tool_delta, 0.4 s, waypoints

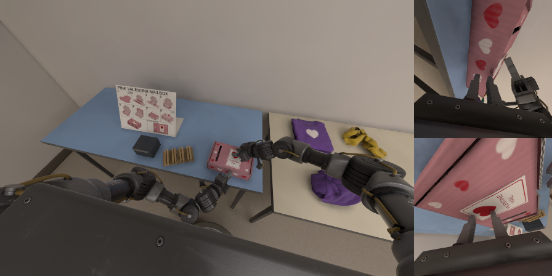R 168 683 426, -45 78 43, -68 1 -73, 34. L 120 710 298, 60 40 70, 14 -91 40, 16. Base. Camera 774, 0 79 61, 100 0 0

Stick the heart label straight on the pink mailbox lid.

R512524497500501501501 L502497509500501499500 B500500500
